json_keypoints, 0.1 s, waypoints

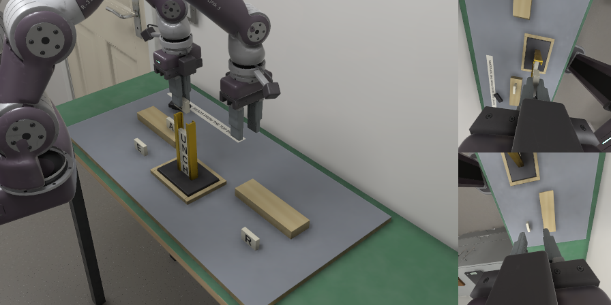R 469 -225 254, -1 0 -100, 98 18 -1, 35. L 417 -31 241, 1 0 -100, -99 -16 -1, 10. Base. Camera -10 -1009 871, 40 70 -59, 87 -49 0
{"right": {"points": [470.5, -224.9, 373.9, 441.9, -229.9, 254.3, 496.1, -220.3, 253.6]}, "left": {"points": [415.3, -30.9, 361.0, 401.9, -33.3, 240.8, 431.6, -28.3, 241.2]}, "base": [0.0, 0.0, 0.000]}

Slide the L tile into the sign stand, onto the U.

{"right": {"points": [470.2, -227.2, 373.8, 442.8, -233.0, 253.9, 497.0, -223.3, 253.7]}, "left": {"points": [414.3, -39.4, 352.0, 405.9, -41.5, 231.9, 425.7, -38.2, 232.1]}, "base": [0.3, 0.3, 0.001]}
